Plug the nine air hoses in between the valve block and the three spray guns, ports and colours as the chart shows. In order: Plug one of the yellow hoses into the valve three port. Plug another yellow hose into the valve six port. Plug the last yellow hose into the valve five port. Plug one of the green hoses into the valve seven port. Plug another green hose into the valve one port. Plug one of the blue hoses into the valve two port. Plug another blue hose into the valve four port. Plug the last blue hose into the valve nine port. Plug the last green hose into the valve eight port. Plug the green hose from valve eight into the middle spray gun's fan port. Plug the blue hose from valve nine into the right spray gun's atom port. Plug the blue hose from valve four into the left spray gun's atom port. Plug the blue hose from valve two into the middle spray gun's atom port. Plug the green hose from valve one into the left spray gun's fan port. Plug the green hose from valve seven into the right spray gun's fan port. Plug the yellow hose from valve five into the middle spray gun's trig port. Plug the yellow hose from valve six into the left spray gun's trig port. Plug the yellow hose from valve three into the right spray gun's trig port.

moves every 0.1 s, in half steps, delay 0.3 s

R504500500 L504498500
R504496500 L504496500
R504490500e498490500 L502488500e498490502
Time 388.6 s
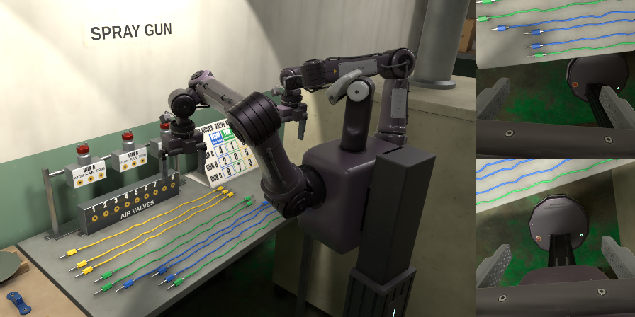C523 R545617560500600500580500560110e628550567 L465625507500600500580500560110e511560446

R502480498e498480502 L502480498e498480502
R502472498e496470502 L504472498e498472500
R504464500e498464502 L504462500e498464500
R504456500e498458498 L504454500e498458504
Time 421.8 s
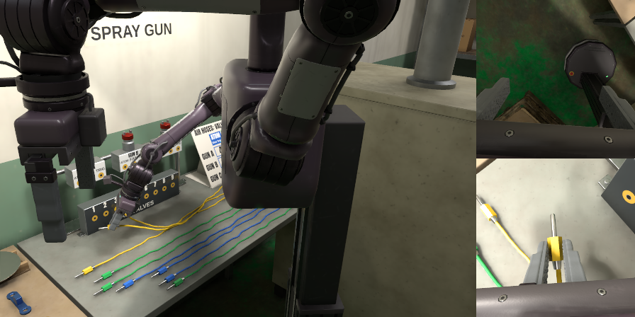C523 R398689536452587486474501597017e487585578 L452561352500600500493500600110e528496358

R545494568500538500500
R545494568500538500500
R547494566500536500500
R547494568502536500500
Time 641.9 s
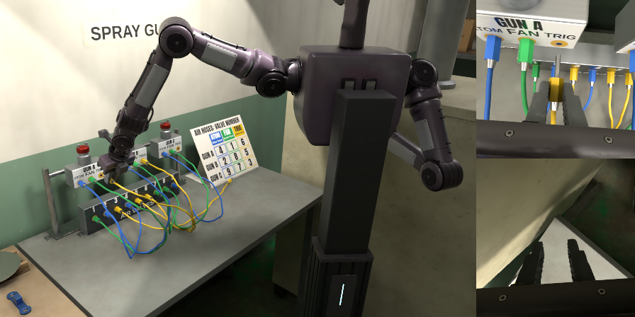C523 R621658624491589544495544410029e656621516 L394655557462587532565500576016e460530528

L496498502
L494496506502500500500
L494496506
L492498506
L492498508
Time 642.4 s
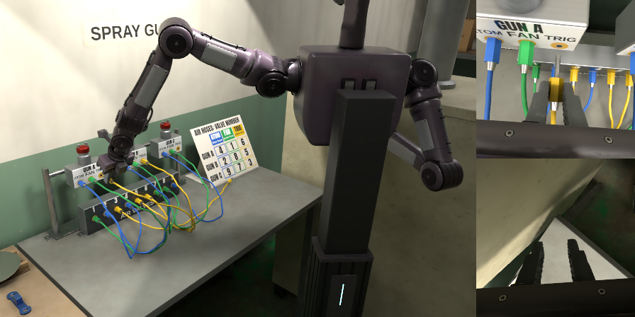C523 R621658625491589544495544410029e656621516 L393655557462587533565500576016e459530528

L492498508
L490498510
L486498512500500502500
L484498512
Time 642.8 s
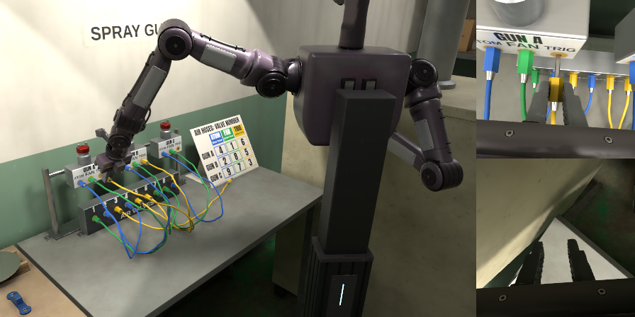C523 R621658625491589544495544410029e656621516 L391655559463587533565499576016e459531528

L482498514
L476498518
L478498518
L472498522
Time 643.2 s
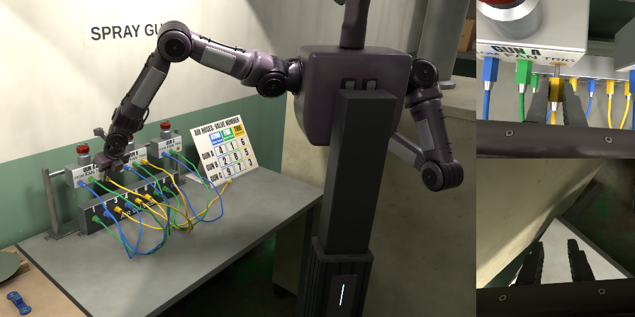C523 R621658624491589544495544410029e656621516 L388655561463587533565499576016e458533529

L468498526
L470500524
L478498516
L478498516
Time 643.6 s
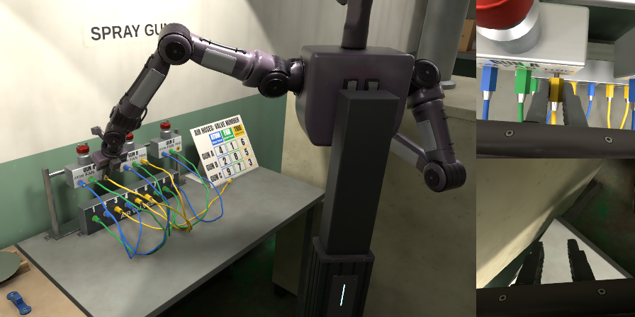C523 R622658624490589544495544410029e657621516 L386655563464588532565499576016e457535530

L482498514
L488498508
L496498502
L504498496
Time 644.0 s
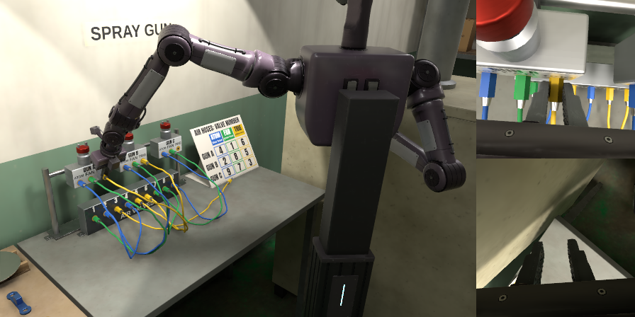C523 R622658624490589545495544410029e657621516 L385655564464588532566499576016e457536530

L506498496
L506498496
hold
L506496496
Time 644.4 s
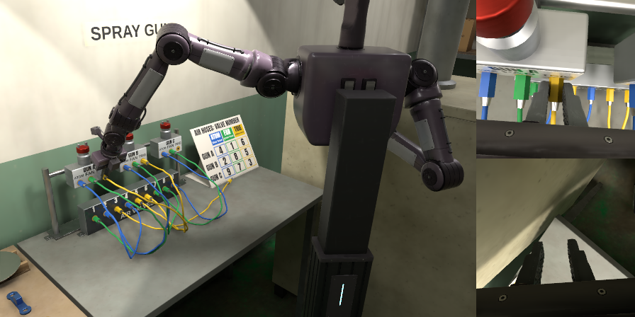C523 R620658625491589544495544410029e657621516 L385655564463587533566500576016e457535530

hold
L506496496500500500512
hold
hold
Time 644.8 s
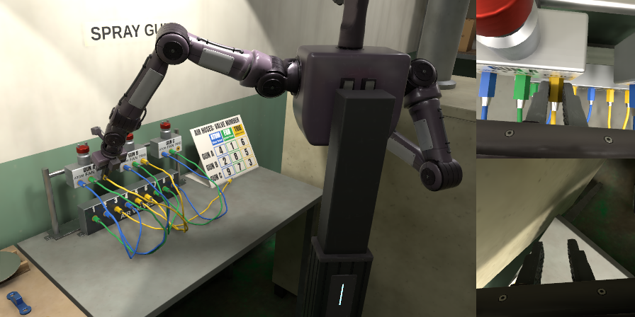C523 R620658625491589544495544410029e656621516 L385655564462587533565500576016e457534530

hold
hold
L502500498
L506494494
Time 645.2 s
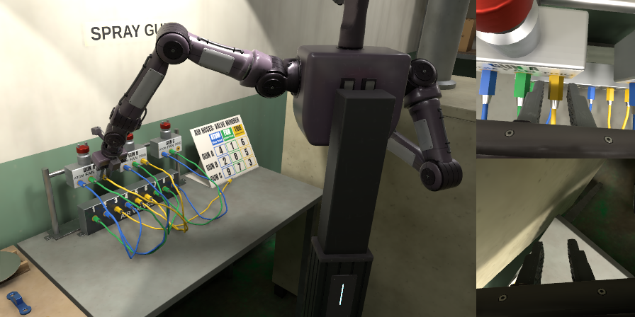C523 R621658625491589544495544410029e656621515 L386655563462587533565500576028e458534529

L516482486
L530464476
L544448464
L560440467500502500500e536434488
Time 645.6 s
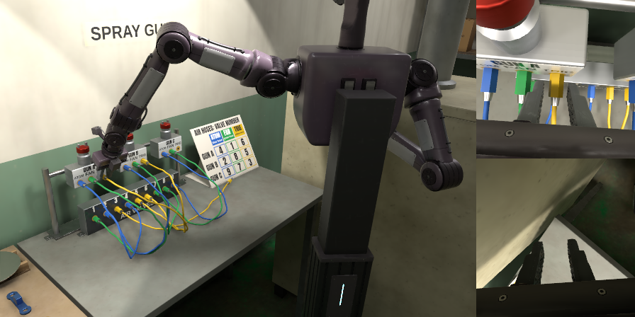C523 R621658625491589544495544410029e656621516 L387654563462587533565500576028e458534529

L578440483500508500500e544430492
L586454513500514500500e540442496
L588476547502518500500e528462504
L587492569502520500500
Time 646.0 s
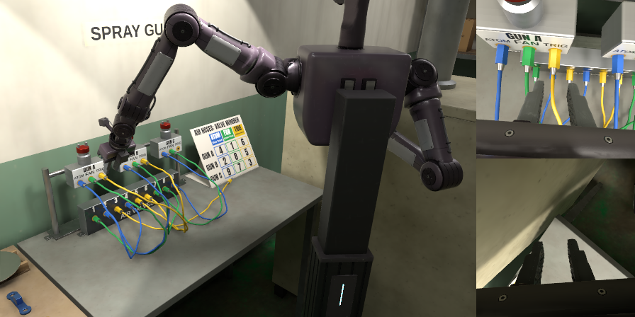C523 R621658624491589544495544410029e656621516 L397643556462587533566500575028e464522526

L587500575500520498500
L585500575500520500500
L587498573500522500500
L589498573500522500500
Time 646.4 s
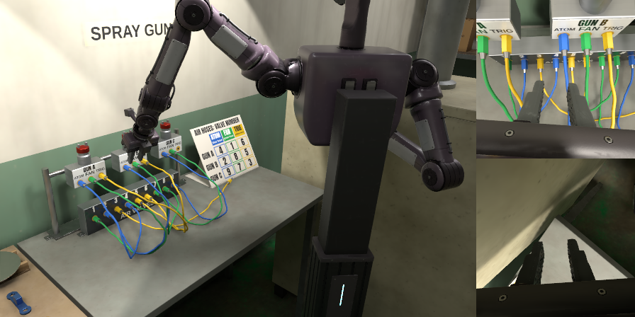C523 R621658624491589544495544410029e656621516 L416639567467586539576500565028e471512526

L587498573500520500500
L587498573500520498500
L587498573500522498500e488506518
L587498573500522500500e484512520
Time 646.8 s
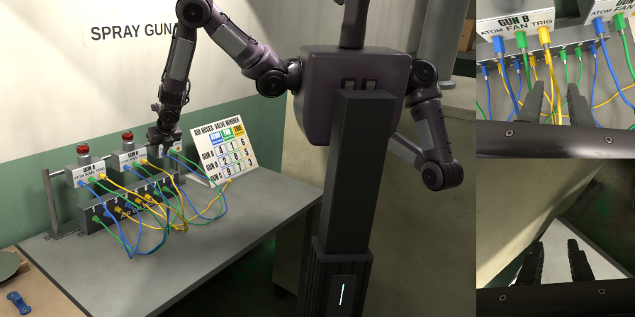C523 R621658625491589544495544410029e656621516 L435639584473586543585500553028e472510528

L587500573502520500500e480520518
L587498573502520500500e476528520
L587498571500520500500
L583504573500522500500
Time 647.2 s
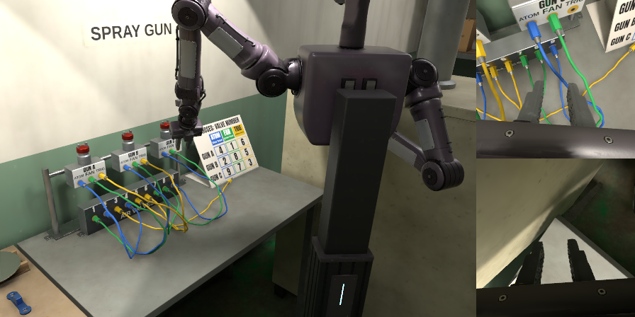C523 R621658625491589544495544410029e657621516 L454639600481587546592500538028e470511531

L581514575500524500500
L575526577500526500500
L567540579500528500500
L559552575500530500500
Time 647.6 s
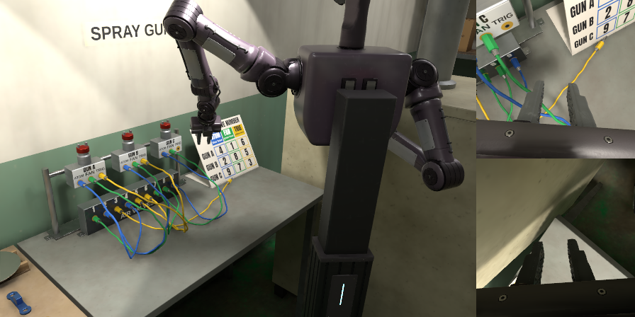C523 R621658625491589544495544410029e657621516 L472640617489586549597500523028e463519536

L549562572502530500500
L541570570502530500500
L537576568500530500500
L533580564500530500500
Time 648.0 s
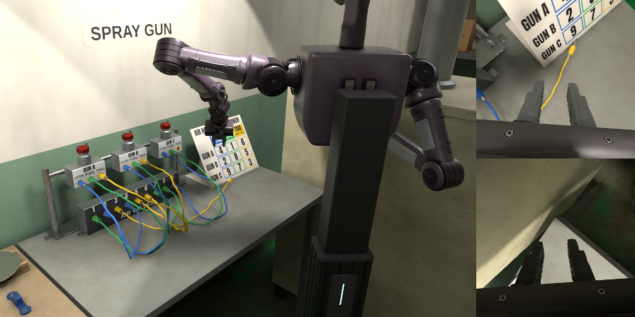C523 R621658625491589544495544410029e657621516 L486650634500587550600500501028e453545544

L531586562500528500500
L524590554500522500500
L516594544502518500500
L504592532502512500500
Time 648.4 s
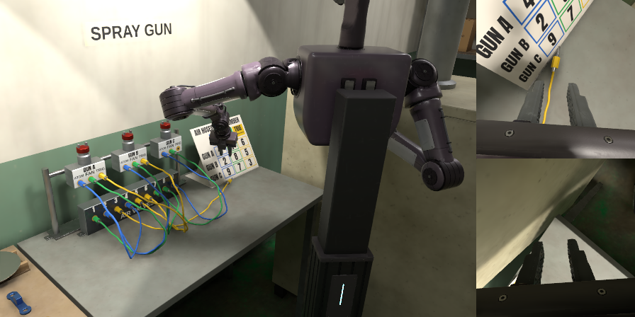C523 R621658625491589544495544410029e657621516 L492665647510587549598500481028e455582547

L496584520
L494566512
L494548504
L496526502
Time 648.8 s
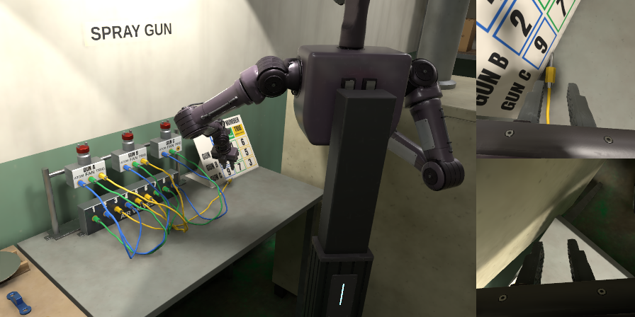C523 R621658625491589544495544410029e657621516 L495689658517587547594499467028e465600556

L498508500
hold
hold
L502498498
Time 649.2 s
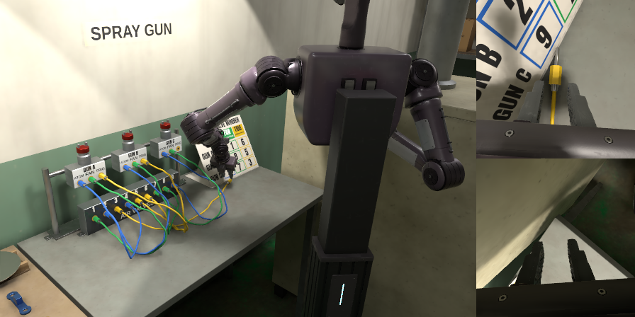C523 R621658625491589544495544410029e657621516 L494698660517587547594499467028e470605559

hold
hold
L504498496
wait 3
L504512508500500502497
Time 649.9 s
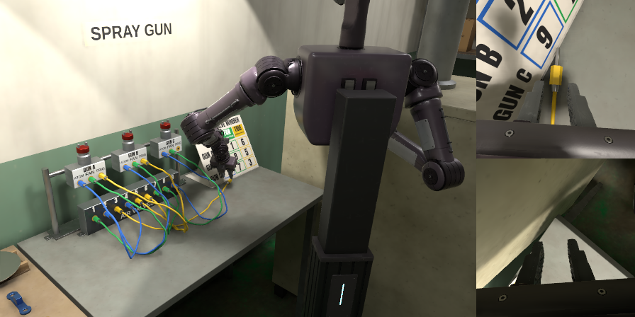C523 R621658625491589544495544410029e657621516 L494698660517586547595499467028e470605559

L508526516
L512532520
L510528520
L510524510
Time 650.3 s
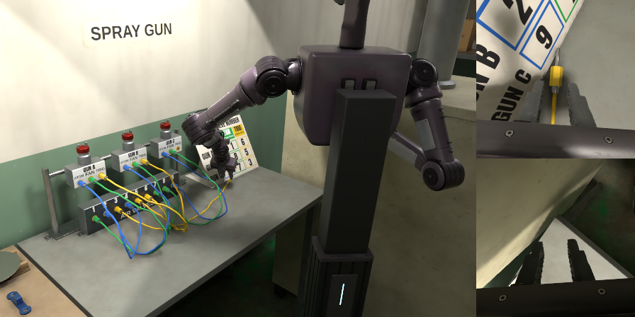C523 R621658625491589544495544410029e657621516 L495700661516587547595500467028e471606560

L508518504
L506510498
hold
hold
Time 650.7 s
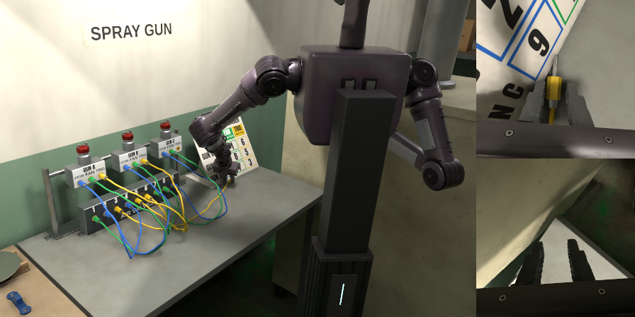C523 R621658625491589544495544410029e657621516 L496707664516587547594500467025e476610565

L502498498500500500475
hold
hold
hold
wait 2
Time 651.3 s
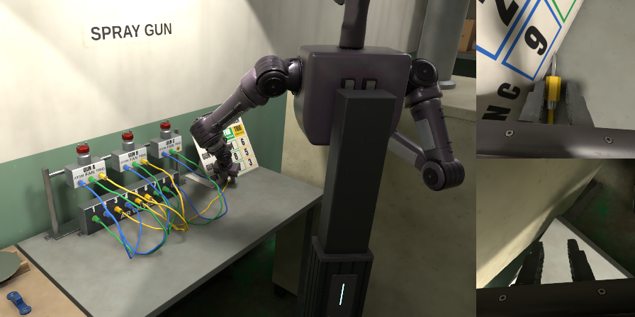C523 R621658625491589544495544410029e657621516 L497708664516587547595500467025e477611565

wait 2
L500482496
L500462490
L502440482e466470478
L502422478
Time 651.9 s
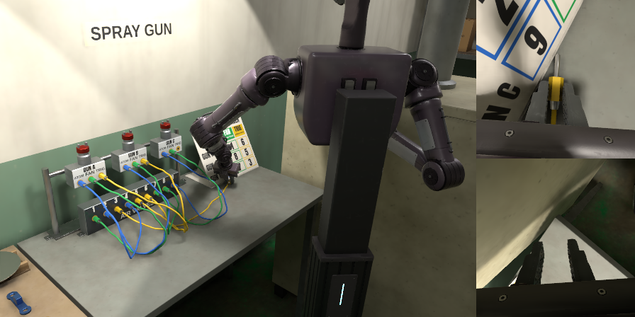C523 R621658625491589544495544410029e657621516 L497708664516587547595500467016e477611565

L500408474
L496400470500496500500
L484402464500486500500
L474412458500476500500
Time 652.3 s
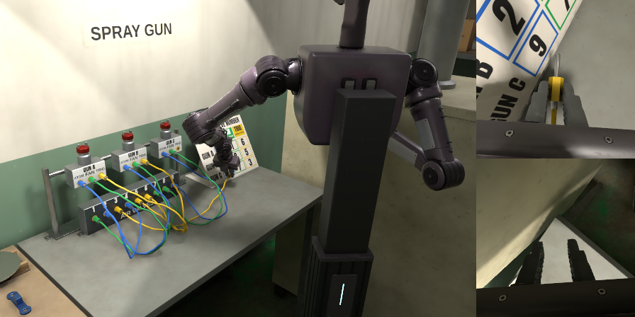C523 R621658625491589544495544410029e657621516 L497695661516587547595500468016e470605560

L468432456500468500500
L462452458500464500500
L460462462500464500500
L460464462500464500500
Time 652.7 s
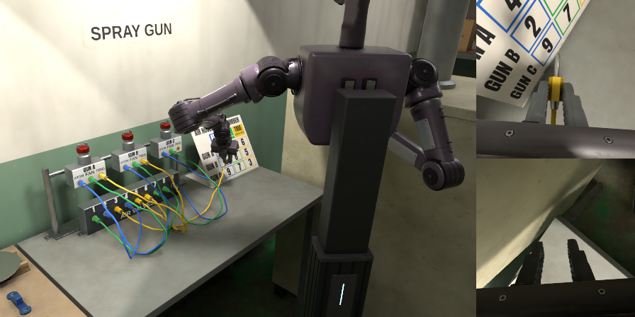C523 R621658625491589544495544410029e657621516 L494677655512587549597500475016e460592551

L460466460500462500500
L460466460500462500500
L460464458500462500500
L460466458498464500500
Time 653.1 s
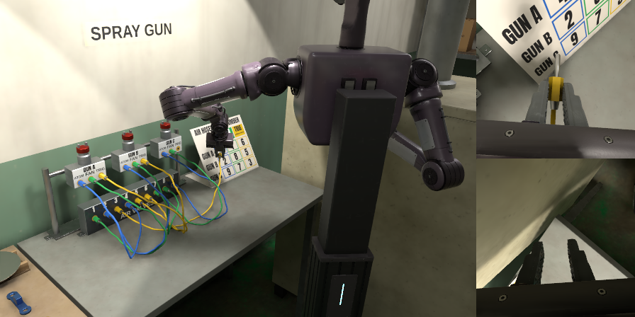C523 R621658625491589544495544410029e657621516 L484666645497586550600500505016e455580545

L460466458500464500500
L460466458500462500500
L460464456500462500500
L460464456500462500500
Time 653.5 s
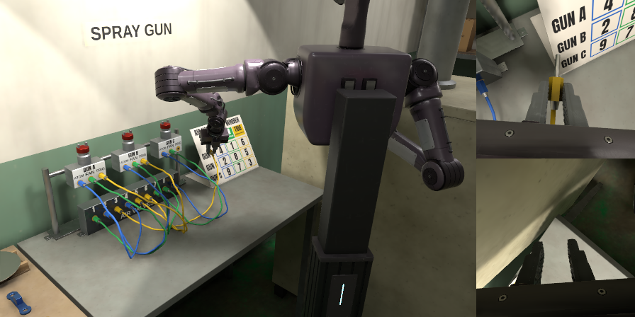C523 R621658625491589544495544410029e657621516 L475659637484587547594500533016e452564544

L460468458498464500500
L460474464498464500500
L456500478500470500500
L454524494500480502500
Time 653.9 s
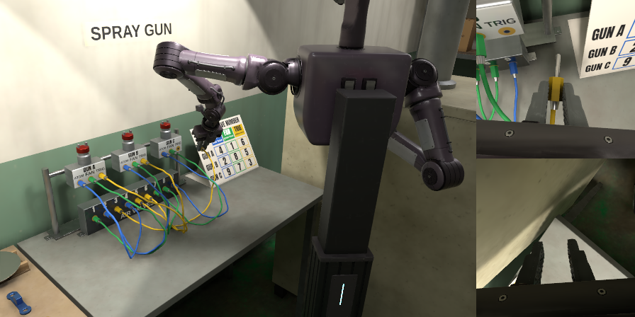C523 R621658625491589544495544410029e657621516 L465651628471586541581500558016e453547546

L466532504500490502500
L480526510500496500500
L492512506
hold
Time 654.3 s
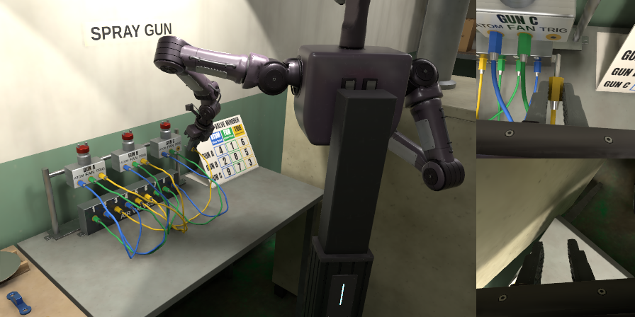C523 R621658625491589544495544410029e657621516 L456651623463587533567500574016e453546546

hold
L504498496
hold
hold
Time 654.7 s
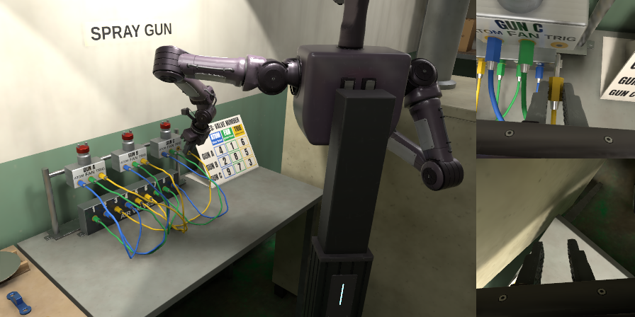C523 R621658625491589544495544410029e656621516 L452655625462587532565500576016e452551545

L498498502
L496498506
L494498506
L494498506
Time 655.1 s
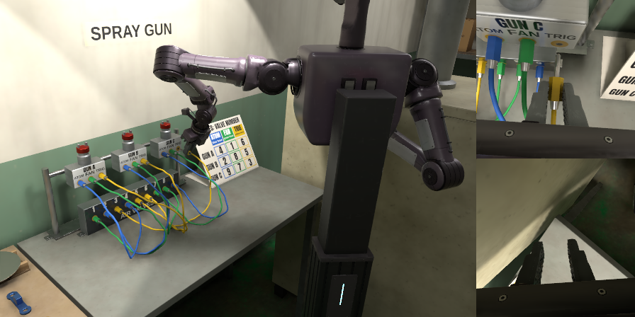C523 R621658625491589544495544410029e657621516 L452655625462587533566500575016e452551545

L492496506
L492498506
L490498508
L488498510
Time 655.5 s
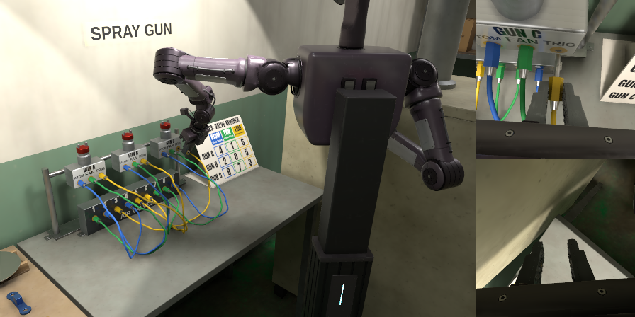C523 R621658625491589544495544410029e657621516 L451655626462587533566500576016e452553545

L486500512
L484500514
L480500518
L480500518
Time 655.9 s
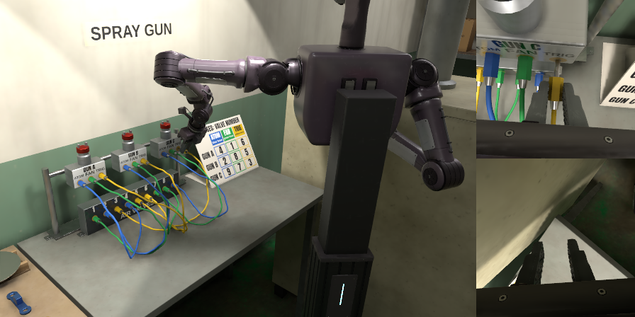C523 R621658625491589544495544410029e657621516 L448655629462587532566500576016e452556545

L474500520
L470500526
L472500524
L478500518
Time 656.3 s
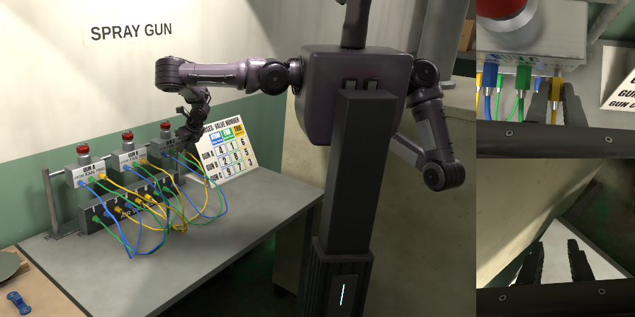C523 R621658624491589544495544410029e657621516 L446655630463587532566501575016e452560545

hold
hold
L484500514
L492500506
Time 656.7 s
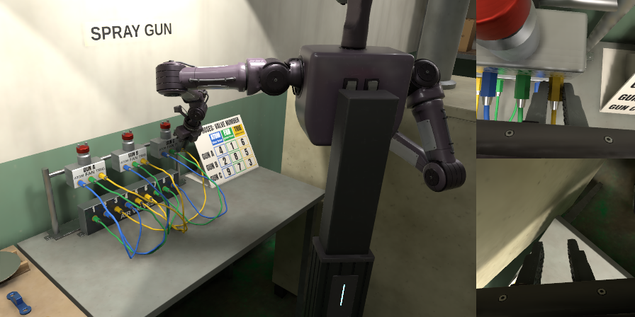C523 R622658624490589545495544410029e657621516 L445655632463588531566501575016e452563545

L500500502
L506500496
hold
L506498496
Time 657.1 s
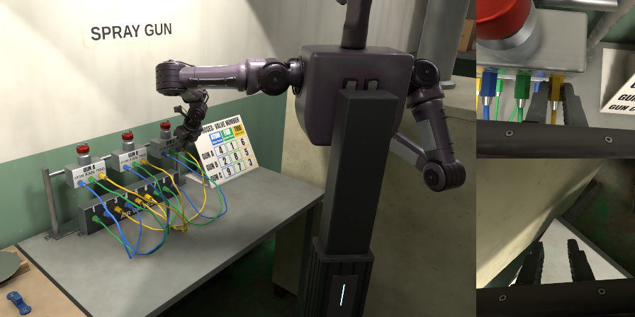C523 R621658624491589544495544410029e657621516 L445655632463588531566501575016e452561545

hold
hold
L506498496500500500512
hold
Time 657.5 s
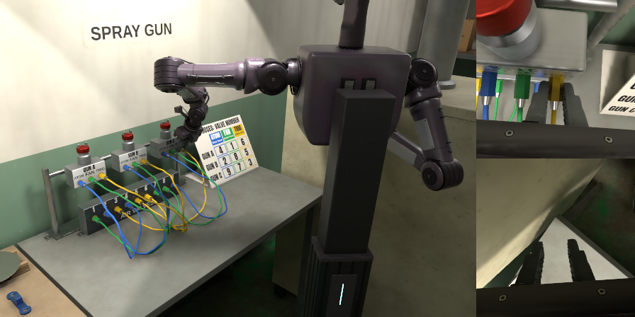C523 R621658625491589544495544410029e657621516 L445655632462587532565500576016e452559545

hold
hold
hold
hold
